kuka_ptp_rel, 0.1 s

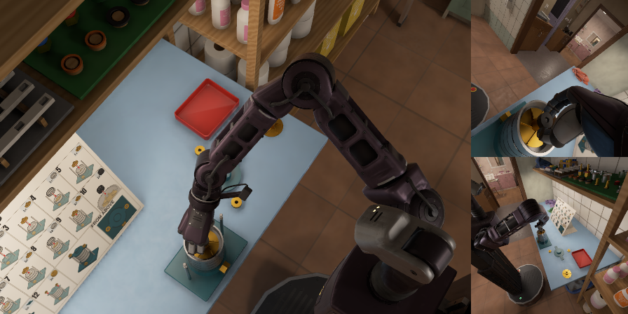R joints 120 13 -136 107 -15 24 105, 394 64 164, 0 0 -100, -26 97 0, 26, tips 12 20 104, 19 59 105, 5 58 106, -8 35 47, -18 35 43. Torso joints 684. Base. Camera 160 277 1305, 23 -33 -91, -81 -59 1

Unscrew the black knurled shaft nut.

PTP_REL {A1 3.14, A2 -2.64, A3 -2.52, A4 4.59, A5 5.62, A6 -10.39, A7 6.22}
GRIP(27.5)
SET_middle({middle_x 0.0, middle_y 1.3, middle_z 0.1})
SET_little({little_x -0.2, little_y 0.0, little_z 1.0})
